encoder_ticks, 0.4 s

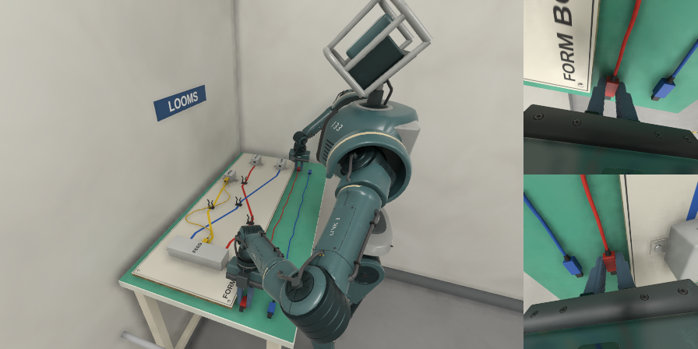R joints 78 93 -120 117 -124 62 -48, 257 -484 24, -2 -24 -97, 100 -7 0, 17. L joints 46 70 -83 121 48 -81 144, 315 350 21, 3 27 -96, -100 8 -1, 17. Torso joints 497. Base. Camera 166 747 694, 21 -84 -51, -97 -25 1
2932,3107,687,3379,633,2751,1500,17,2576,2850,1100,3429,2596,1126,3687,17,497,0,0,2048

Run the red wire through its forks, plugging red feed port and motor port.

3000,3113,816,3394,738,2903,1373,0,2634,2919,1172,3531,2700,1026,3711,0,497,0,0,2048
